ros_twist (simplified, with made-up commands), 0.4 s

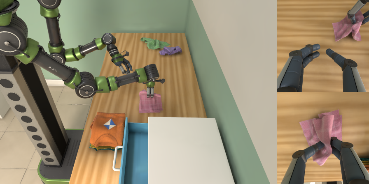R 612 49 864, 0 0 -100, 1 -100 0, 0, tips 0 -4 141, 12 8 145, -12 8 145. L 473 195 932, 56 0 -83, -10 -99 -7, 15, tips 0 17 145, 12 -16 146, -12 -16 146. Base. Camera 582 -915 1765, -3 74 -67, 100 3 -1

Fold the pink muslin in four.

right_twist: {linear: {x: -0.003, y: -0.002, z: 0.067}, angular: {x: 0.00, y: 0.00, z: 0.00}}
right_gripper: {position: 0.000}
right_thumb: {thumb_x: 0.000, thumb_y: 0.000, thumb_z: 0.000}
right_index: {index_x: 0.000, index_y: 0.000, index_z: 0.000}
right_middle: {middle_x: 0.000, middle_y: 0.000, middle_z: 0.000}
left_twist: {linear: {x: 0.000, y: 0.000, z: 0.000}, angular: {x: 0.00, y: 0.00, z: 0.00}}
left_gripper: {position: 0.015}
left_thumb: {thumb_x: 0.000, thumb_y: 0.000, thumb_z: 0.000}
left_index: {index_x: 0.000, index_y: 0.000, index_z: 0.000}
left_middle: {middle_x: 0.000, middle_y: 0.000, middle_z: 0.000}
cmd_vel: {linear: {x: 0.000, y: 0.000}, angular: {z: 0.000}}
